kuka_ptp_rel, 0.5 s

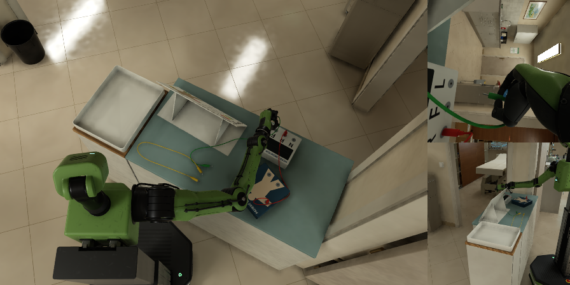R joints 10 48 64 -12 -11, 563 -651 1000, 35 -79 -50, 94 28 22, 1, tips 17 34 106, 19 57 108, 6 44 65, -10 43 57. Torso joints 820. Base. Camera -209 -299 2526, 39 -3 -92, -1 -100 3

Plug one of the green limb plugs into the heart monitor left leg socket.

PTP_REL {A1 0.32, A2 -0.29, A3 -0.62, A4 0.39, A5 -0.38}
GRIP(0.5)
SET_torso({t1 -12.1})
